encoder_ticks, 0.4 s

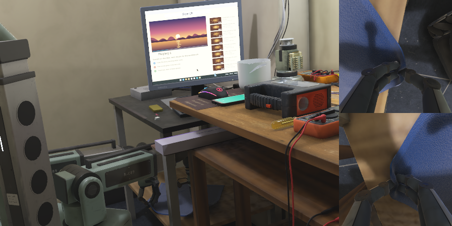R joints 28 86 82 -10 -87 -65, 471 -438 250, -9 -15 -98, 78 60 -16, 1, tips 0 -9 143, 12 8 145, -12 9 145. L joints -43 87 144 0 -86 6, 465 -214 251, 1 0 -100, -80 60 -1, 0, tips 0 16 143, 12 -1 143, -12 0 145. Torso joints 18. Camera -969 -948 1033, 90 38 -23, 36 -93 -10
2362,3025,82,1934,1060,1308,1,0,-9,143,12,8,145,-12,9,145,1560,3035,144,2045,1068,2118,0,0,16,143,12,-1,143,-12,0,145,18

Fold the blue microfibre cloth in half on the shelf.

2373,3052,67,1899,1016,1430,0,0,7,135,12,-4,140,-12,-2,140,1519,3063,120,2043,1039,2355,0,0,1,137,12,8,139,-12,15,138,18
